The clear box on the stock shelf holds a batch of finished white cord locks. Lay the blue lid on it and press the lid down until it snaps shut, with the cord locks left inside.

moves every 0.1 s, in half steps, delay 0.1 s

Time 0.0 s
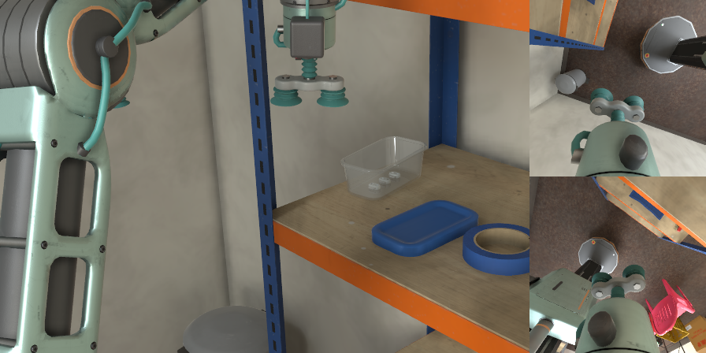C523 R504572459496600506599505490040e456542407 L436593530508600500430505429040e366543507

hold
L517506499503500495500
L545512494510498487500
R500500500 L571520495517498480500
L590526498522498474500
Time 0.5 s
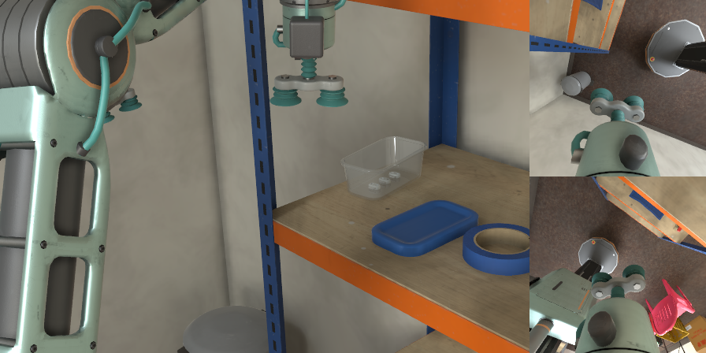C523 R504572459496600506599505490040e456542407 L445596529516599507431516429040e367545511

L601530502522496471500
L605530506523496468500
L604530512524498467500
L602528516524498467500
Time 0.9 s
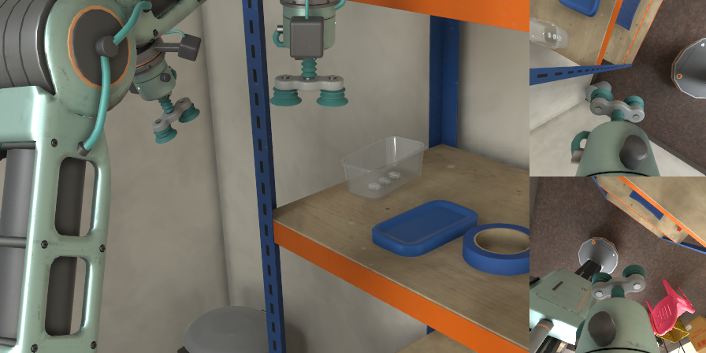C523 R504572459496600506599505490040e456542407 L466603531535590524439542433040e375548516

L600528523521498469500
L598530530520498470500
L599530537513498478500
L597530541507498489500
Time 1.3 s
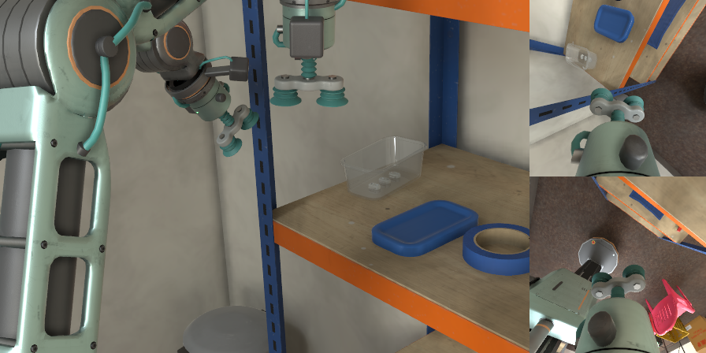C523 R504572459496600506599505490040e456542407 L485608536550579536449560438040e385550518

L594530546503496495500e587524492
L592530550506496495500e586526488
L589528556512496495500e588534489
L584528560515496496500
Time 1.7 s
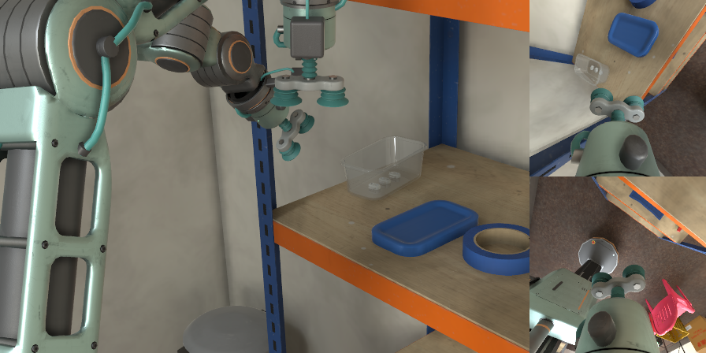C523 R504572459496600506599505490040e456542407 L505614546552576540453564439040e403556517

L581528565516494494500
L581528571518494493500
L576528575518494493500
L570526577516494494500
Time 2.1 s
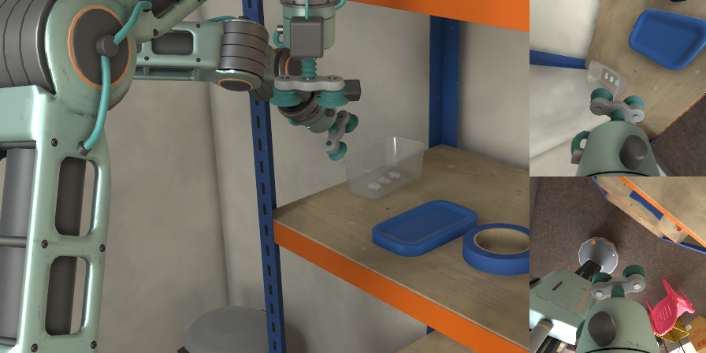C523 R504572459496600506599505490040e456542407 L522620561552569550457572445040e422566514

L565526581517494496500
L560526583517494496500
L545524572516496494500
L528516555512498495500
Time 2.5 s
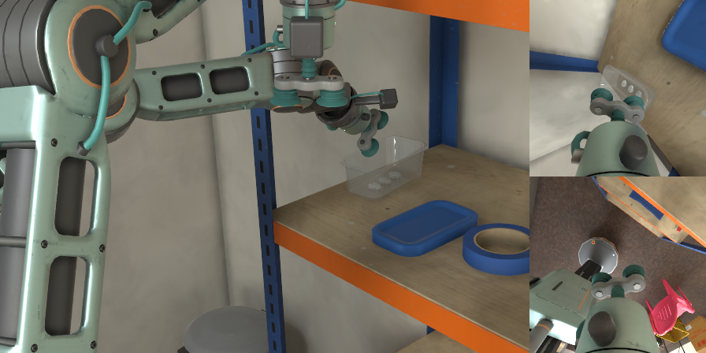C523 R504572459496600506599505490040e456542407 L536626579552561560462579453040e442590511

L516508534509498498500
L507502515506500498500
L504500505
hold
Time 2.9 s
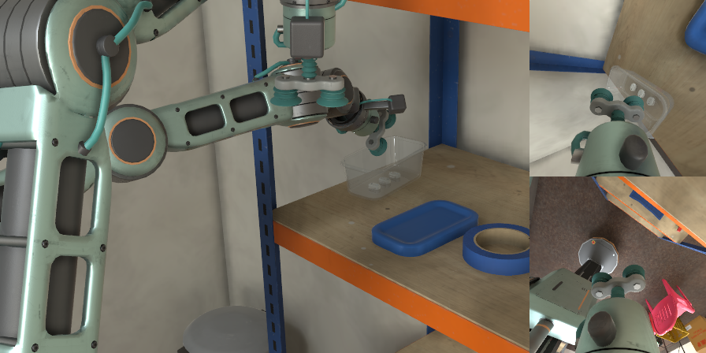C523 R504572459496600506599505490040e456542407 L538627584552557563463582456040e446599509

hold
L501502502
L501514507
L501530510
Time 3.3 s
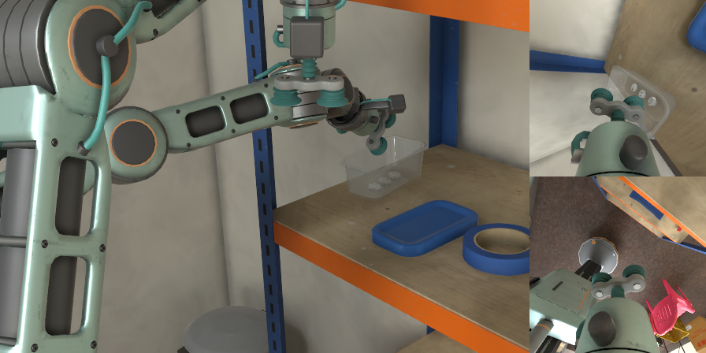C523 R504572459496600506599505490040e456542407 L539628585552557563463582456040e447601509

L501542507
L500548503
L500544500
L499534498
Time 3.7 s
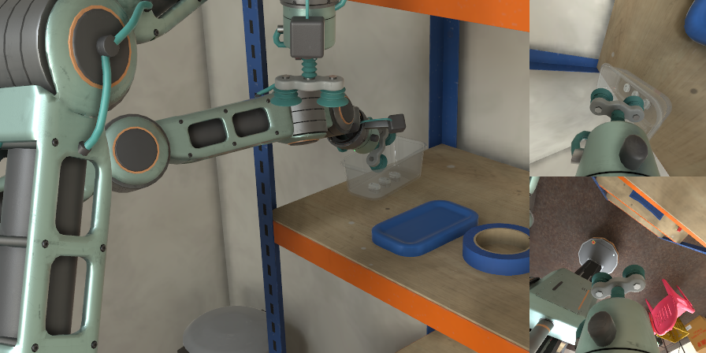C523 R504572459496600506599505490040e456542407 L539638586552557563463582456040e446604511

L495518491
L490504479
L486498470
L480498464
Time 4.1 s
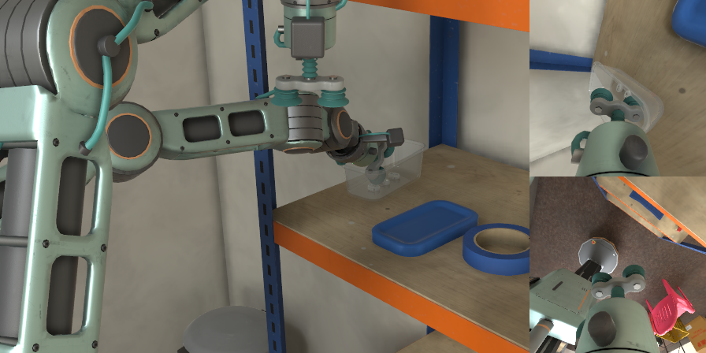C523 R504572459496600506599505490040e456542407 L537641583552557563464582456040e444600513

L474498459
L470498452
L465498446
L462498443
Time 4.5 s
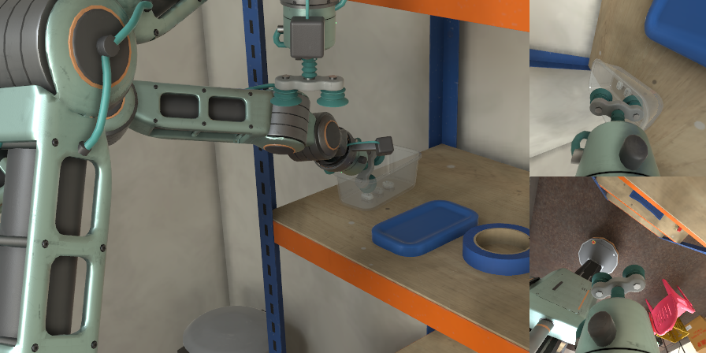C523 R504572459496600506599505490040e456542407 L532641574553557563464582456040e437588516

L461498441
L461500441
L464502442
L464500444
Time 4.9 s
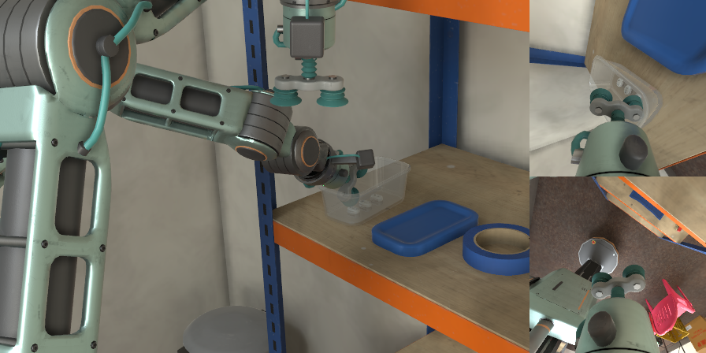C523 R504572459496600506599505490040e456542407 L523640561553557563464582456040e430577516

L466500450
L470500455
L478500464
L484500474
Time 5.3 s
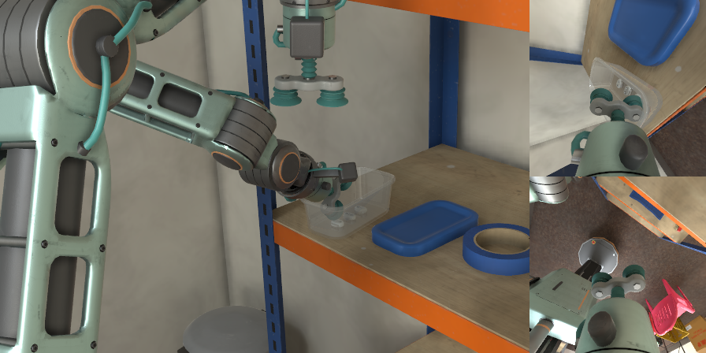C523 R504572459496600506599505490040e456542407 L516640550553557563464582456040e426570514

L491500486
L498500494
hold
hold
L504486505
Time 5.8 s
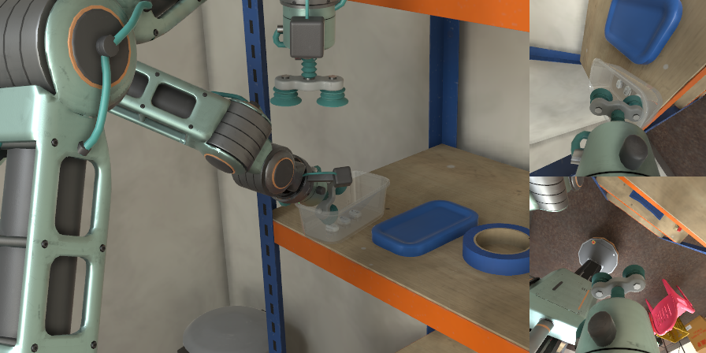C523 R504572459496600506599505490040e456542407 L515640548553557563464582456040e425569514

L505470509
L504444507
L508428504498500501500
L539438496494510508500
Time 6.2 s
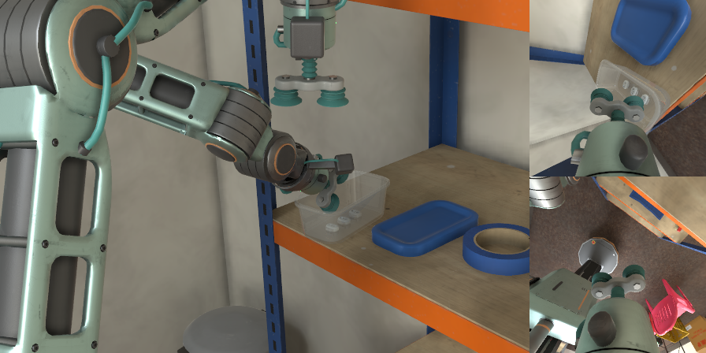C523 R504572459496600506599505490040e456542407 L516634549552558563463582456040e424567513

L570468490490520516500
L592498488491524518500
L598516488496524517500
L595526488492526515500
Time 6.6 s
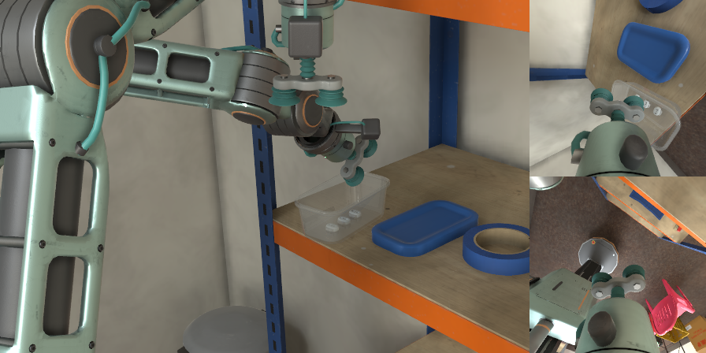C523 R504572459496600506599505490040e456542407 L529626548553566553451575456040e430570508

L585532489488526513500
L564530493486520509500
L545524494488512505500
L525514495493506501500
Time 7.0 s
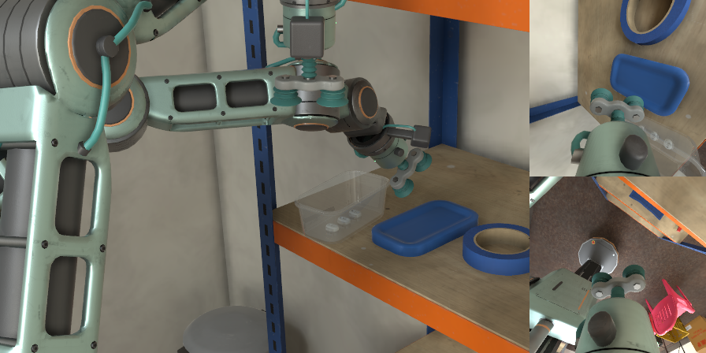C523 R504572459496600506599505490040e456542407 L548632545554576537436565460040e448590499

L513506497497504500500
hold
hold
hold
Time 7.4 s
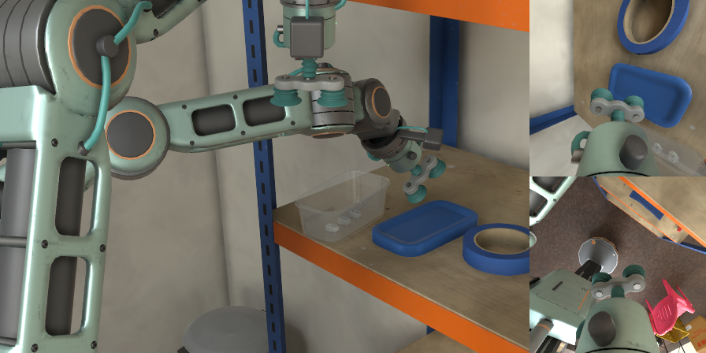C523 R504572459496600506599505490040e456542407 L550634545555577534435564460040e450594498

L500516500
L501534502
L501544502
L500546500
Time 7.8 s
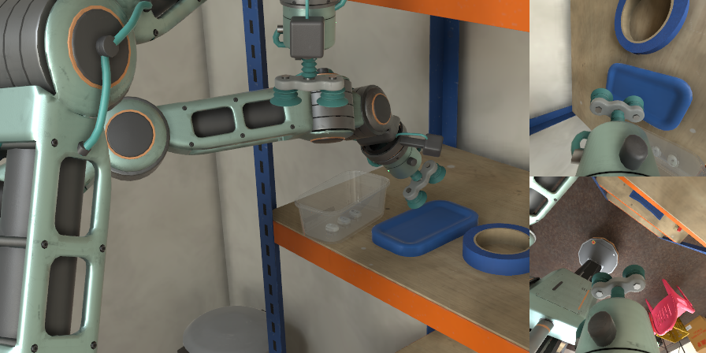C523 R504572459496600506599505490040e456542407 L550637545555577534435564460040e450594499

L502538499
L500526500
L497512497
L496504495
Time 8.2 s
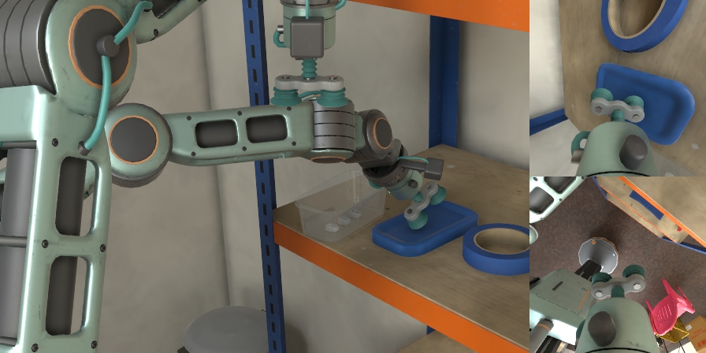C523 R504572459496600506599505490040e456542407 L551645545555577534435564460040e450597501

L488500489
L480500480
L471498469
L465498462
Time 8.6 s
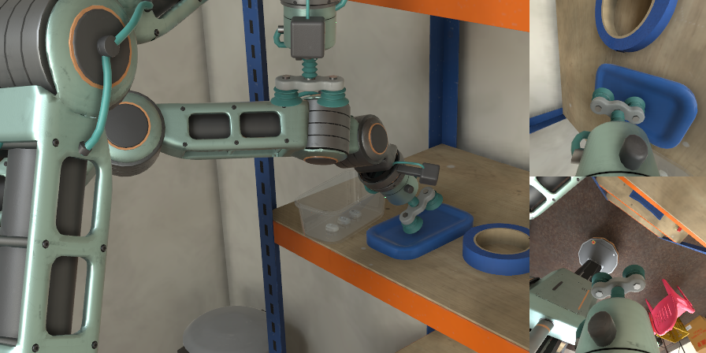C523 R504572459496600506599505490040e456542407 L548646543555577534435564460040e447592503

L460498458
L458498457
L462500458
L468500465
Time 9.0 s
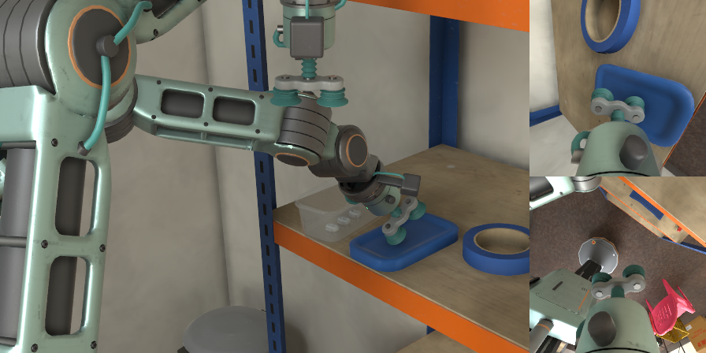C523 R504572459496600506599505490040e456542407 L540646534555576534435565460040e440582507

L474500472
L480500480
L490500488
L496500495
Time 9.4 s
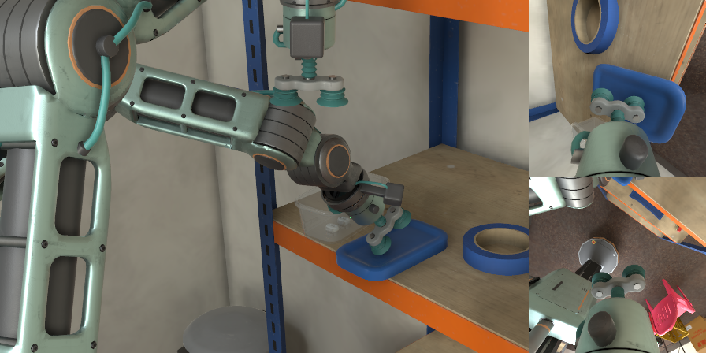C523 R504572459496600506599505490040e456542407 L534646528555576534435565460040e436577509

hold
hold
hold
R500496500 L500496500
R500484500e500486500 L500484500e500488503
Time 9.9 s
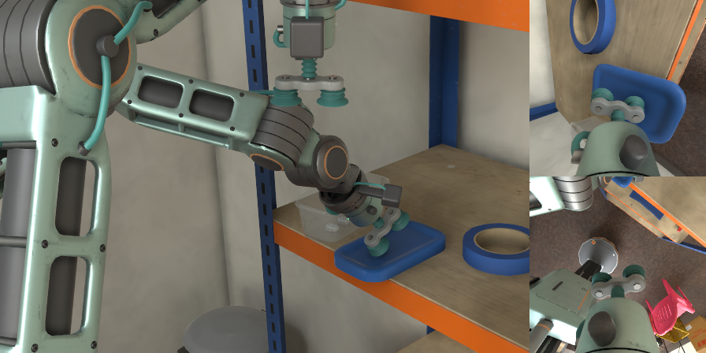C523 R504571459496600506599505490040e456542407 L534645527555577534435564460040e435576508

R500468500e500468500 L500468500e500470503
R499456498e500456500 L500456500e500458500
R499454498e498456501 L499452498e499454498
R500458500e500458500 L500458500e500458500
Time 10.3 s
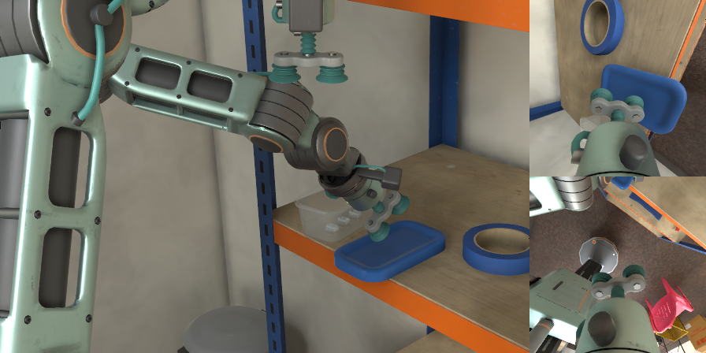C523 R504563459496600506599505490040e456535408 L534637527555577534435564460040e435568509

R500470500e502464499 L500470500e501466502
R500486500e502482499
hold
hold
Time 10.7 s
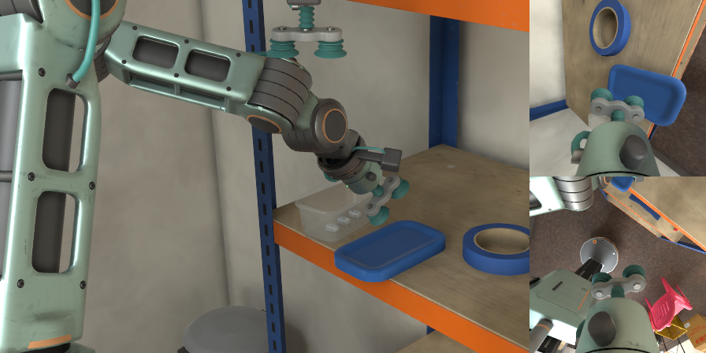C523 R504559459496600506599505490040e456530407 L534633527555577534435564460040e435564509

R500500500
hold
L501498504497500503500
L506502513489498512500
L514506522481496524500
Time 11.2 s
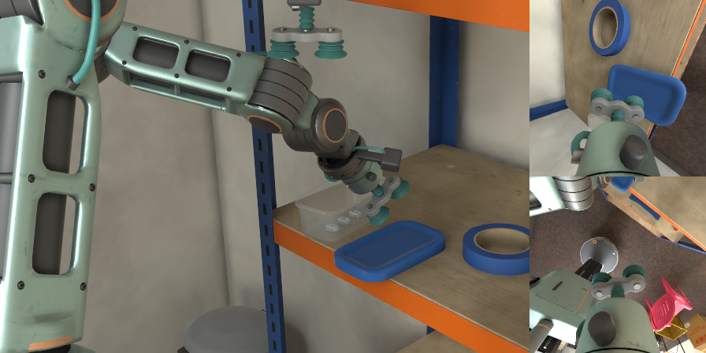C523 R504559459496600506599505490040e456530407 L534633528553578532434562459040e437565508

L514512530476494531500
L508514525473494530500
L490514503476494528500
L473516486481492527500
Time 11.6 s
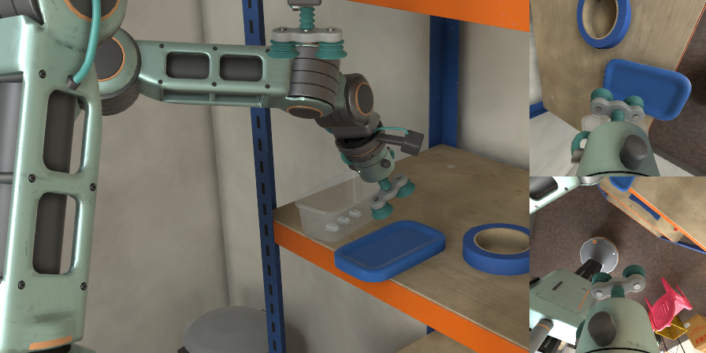C523 R504559459496600506599505490040e456530407 L536636533534592518425538446040e447576501

L469514479482492531500
L477512475480492535500
L489510475480494532500
L495510475486498527500
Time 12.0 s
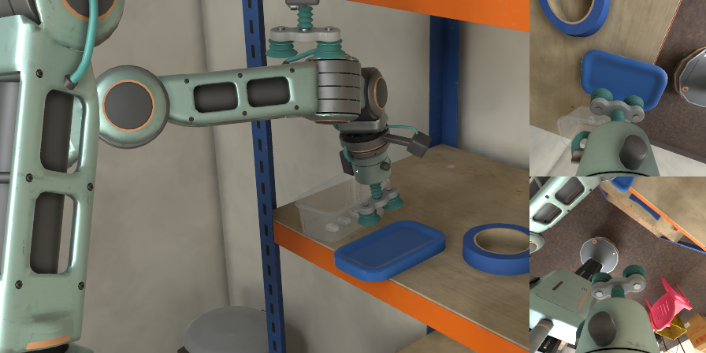C523 R504559459496600506599505490040e456530407 L531638529514599507423516439040e453585493

L493506485491500521500
L493502495
L496500498
L499500498498500501500
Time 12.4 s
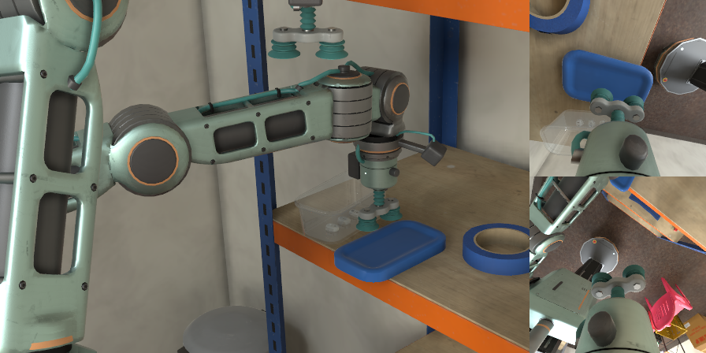C523 R504559459496600506599505490040e456530407 L530639526500600500422500437040e456595491

hold
hold
L500518500499500498460e498494501
L500536497e497492503
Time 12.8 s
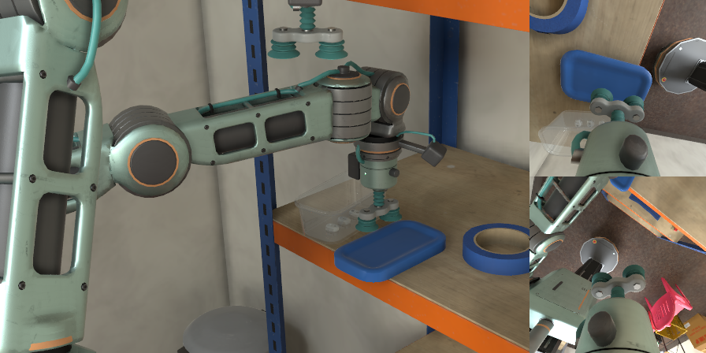C523 R504559459496600506599505490040e456530407 L530640525500600500422500437040e456595491

L500542497e497496503
L502540499e501508504
L500532500e502514499
L500524500e501510502
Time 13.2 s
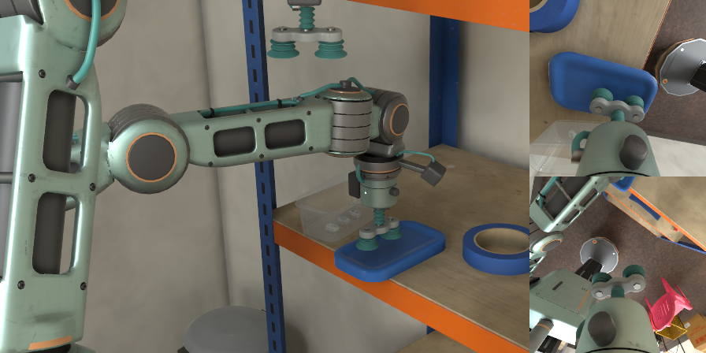C523 R504559459496600506599505490040e456530407 L530648525500600499422500437000e456595492

L500512500e500504500
hold
L499500498
hold
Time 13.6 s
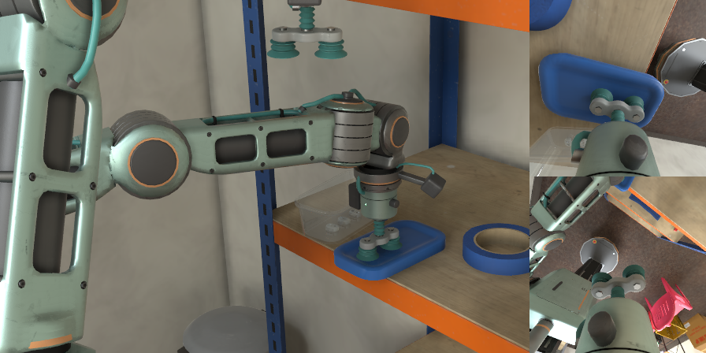C523 R504559459496600506599505490040e456530407 L530651525500600499422500437000e456596492

hold
L500478500
L500456500
L500444500
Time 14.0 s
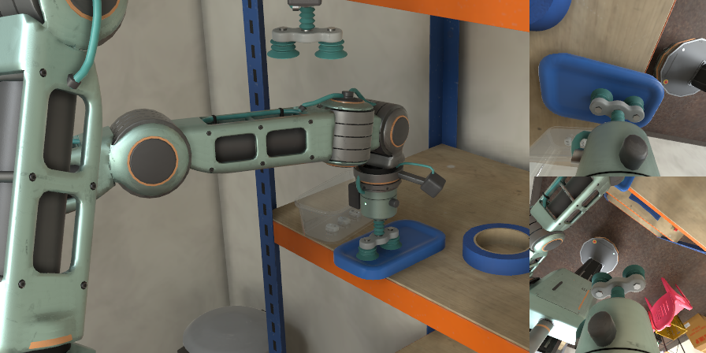C523 R504559459496600506599505490040e456530407 L530648525500600499422500437000e456594492

L500442500
L500440503
L497444505
L488464523500498500500e486466514
